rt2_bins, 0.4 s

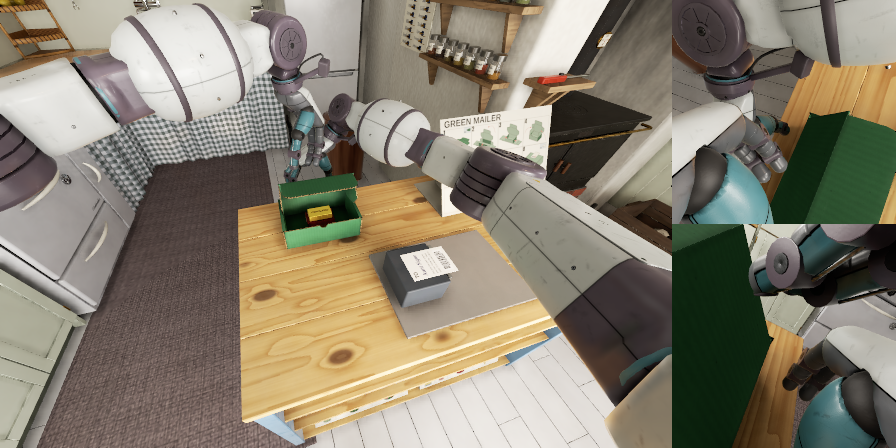R 895 -91 73, -7 3 -100, 6 100 2, 105, tips 21 -5 153, 30 121 155, 5 121 154. L 788 -68 236, -38 23 -90, -74 51 44, 88, tips 21 -4 153, 30 -112 154, 6 -112 154. Base. Head -13 45. Camera 222 -21 573, 69 -16 -71, -22 -97 0

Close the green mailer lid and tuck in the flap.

0 128 128 128 128 128 128 29 128 128 128 128 128 128 128 128 128 128 128 128 128 128 128 67 128 128 128 128 128 128 128 128 128 128 128 128 128 128
